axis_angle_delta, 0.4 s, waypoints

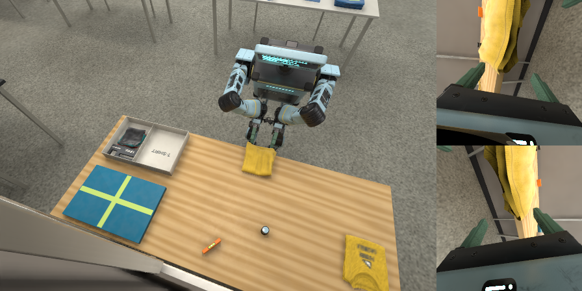R 427 -80 -1, 93 0 -38, 38 -1 93, 98. L 425 50 0, 93 -3 -38, -38 1 -93, 98. Base. Camera 1222 -23 1136, -51 -18 -84, -31 95 -2

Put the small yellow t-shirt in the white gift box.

right position: 4.7 -0.2 -0.3; rotation: -0.95 0.31 -0.07 0.1; gripper: 10.2
left position: 4.7 0.3 -0.4; rotation: -0.28 0.95 -0.13 0.1; gripper: 10.2
base: 0.0 0.0 0.0
